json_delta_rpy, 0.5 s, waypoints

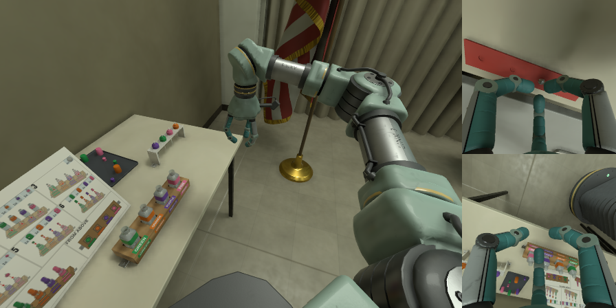R 532 -352 284, 0 0 -100, -54 84 0, 35, tips 0 -26 146, 22 13 146, -22 13 146. L 505 610 34, 5 5 -100, -1 -100 -5, 17, tips 0 16 132, 14 -8 132, -14 -8 132. Base. Camera 99 -43 662, 66 -40 -64, -52 -86 0

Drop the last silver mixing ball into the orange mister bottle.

{"right": {"position": {"x": 0.1, "y": -0.1, "z": -0.1}, "rotation": {"roll": 0.1, "pitch": 0.0, "yaw": 0.0}, "thumb": {"thumb_x": 0.0, "thumb_y": -0.1, "thumb_z": 0.0}, "index": {"index_x": 0.7, "index_y": 0.4, "index_z": 0.0}, "middle": {"middle_x": -0.7, "middle_y": 0.4, "middle_z": 0.0}}, "left": {"position": {"x": -2.0, "y": -1.9, "z": -31.8}, "grip": 0.16, "thumb": {"thumb_x": 0.0, "thumb_y": 2.3, "thumb_z": 0.0}, "index": {"index_x": 2.4, "index_y": -1.6, "index_z": -0.1}, "middle": {"middle_x": -2.5, "middle_y": -1.7, "middle_z": 0.0}}}
